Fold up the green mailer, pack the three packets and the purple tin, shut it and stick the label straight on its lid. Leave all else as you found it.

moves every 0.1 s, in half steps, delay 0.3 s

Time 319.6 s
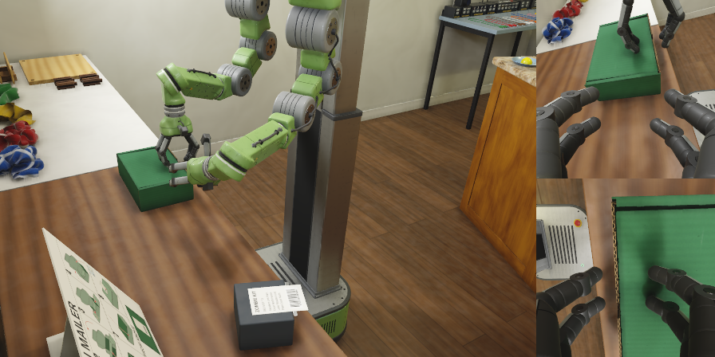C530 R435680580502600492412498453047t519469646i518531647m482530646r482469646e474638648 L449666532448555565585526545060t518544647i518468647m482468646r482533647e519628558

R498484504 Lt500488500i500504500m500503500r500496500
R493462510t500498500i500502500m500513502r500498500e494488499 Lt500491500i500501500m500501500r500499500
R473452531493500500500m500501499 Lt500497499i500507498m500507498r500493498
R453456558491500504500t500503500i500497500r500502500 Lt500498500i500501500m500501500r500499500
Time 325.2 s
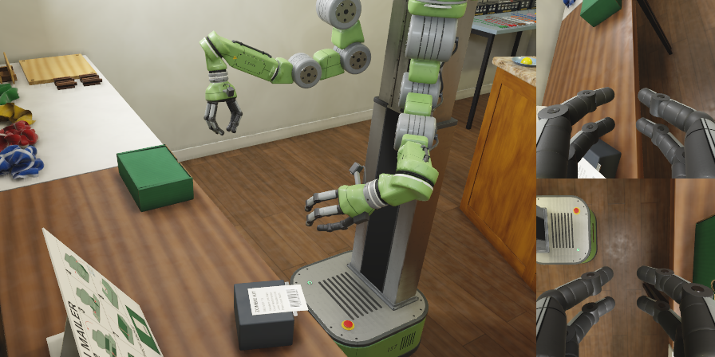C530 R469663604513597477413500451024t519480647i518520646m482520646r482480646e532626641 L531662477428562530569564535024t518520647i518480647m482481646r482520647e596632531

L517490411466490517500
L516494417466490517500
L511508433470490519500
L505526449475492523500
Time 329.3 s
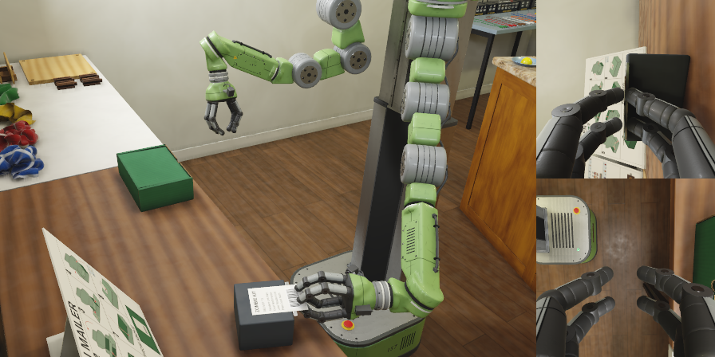C530 R469663604513597477413500451024t519480647i518520646m482520646r482480646e532626641 L521684439400500494500600500000t518506647i518491647m482490646r482508647e594639505

Lt500493497i500510496m500506497r500492496
R500500503500502500500t500499500i500501500m500501500 L501496502t500489495i500516493m500512494r500486493
R492498499502508499500 L504486502t500487493i500519490m500516491r500484491
R480498497503518498500 L511474502i500518491m500516492r500485492
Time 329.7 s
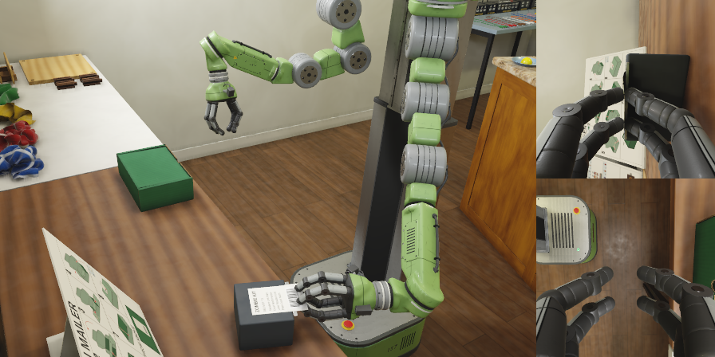C530 R469663604513597477413500451024t519480647i518520646m482520646r482480646e532626641 L521684439400500494500600500000t518505647i518492647m482492647r482505647e594639505

R471498494505526494500 L518458504501500492500
R467498492505532494500 L523442508502500482500
R464498491506534495500 L519426513503500473500
R463500492508534494500 L512420523505500472500
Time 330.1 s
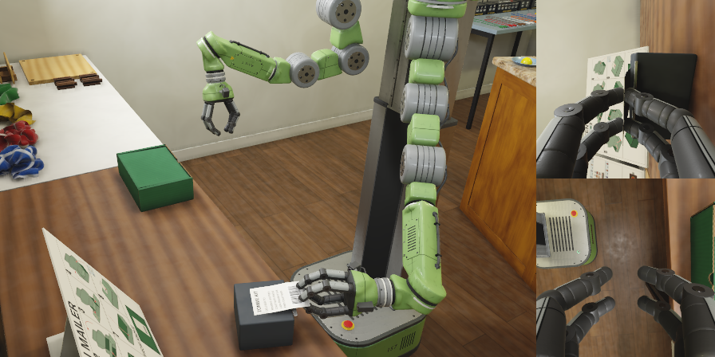C530 R466664603513597478409503459026t519479647i518521647m482521646r482480646e530625640 L522680439400501494501600500000t518504646i518493647m482493646r482504646e595640508

R461498491508536494500 L487430544505496476500
R460500489506536495500 L459450566504494482500
R461500491506534495500 L443464578503494488500
R461498491506534495500 L440470580503496490500
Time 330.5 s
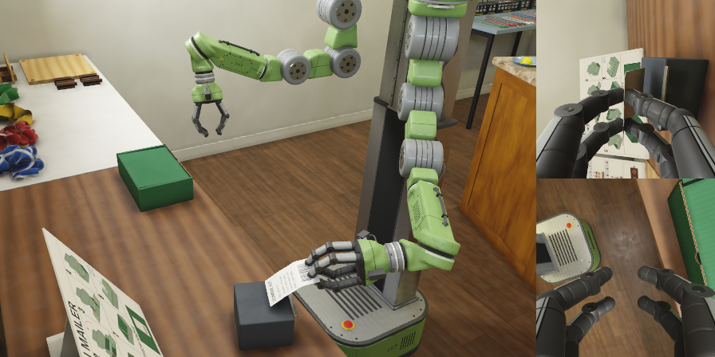C530 R457663600513597481401511487026t519479647i518521647m482521646r482480646e520621636 L524664444403523492523597504000t518504646i518493647m482493646r482504646e597643525

R461498491506536495500 L440472580503496490500
R463498490506536495500 L441472579502494489500
R463498490508534497500 L441472579502494489500
R463498490508534497500 L440472580503494490500e500486542
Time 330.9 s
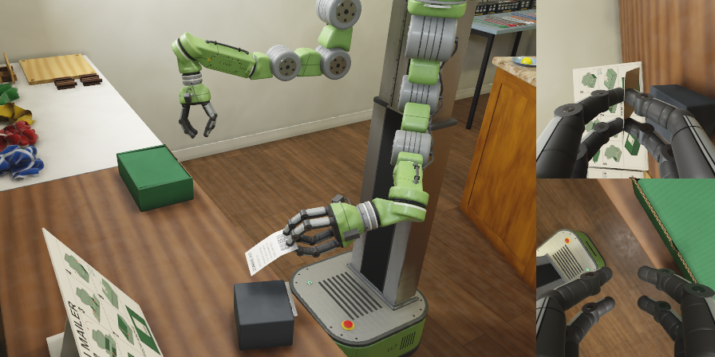C530 R448664598513598483402516514026t519479647i518521647m482521646r482480646e512617633 L511658461406532488532595508000t518504646i518493647m482493646r482504646e596645541

R463500490506534495500 L440474580503494490500
R463500490506534495500e458484483 L441474579502494489500
R463500490508534494500e458486483 L441478579503496488500e498498511
R462498488506534495500 L442478581505496489500
